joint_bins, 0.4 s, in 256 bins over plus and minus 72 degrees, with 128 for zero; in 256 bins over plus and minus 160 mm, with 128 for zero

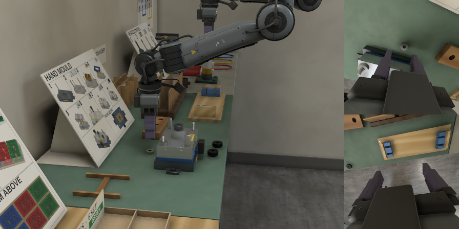R joints -30 7 -12 133 1 -103 12, 250 -200 284, 0 0 -100, 0 -100 0, 94. L joints -3 3 -1 78 -11 -75 19, 388 247 75, -1 0 -100, 12 -99 0, 46. Torso joints 727. Base. Camera 148 1473 536, 13 -94 -31, -99 -14 1

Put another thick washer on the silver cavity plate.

128 128 128 128 128 128 128 255 133 128 125 114 132 138 129 126 128 128 128 128
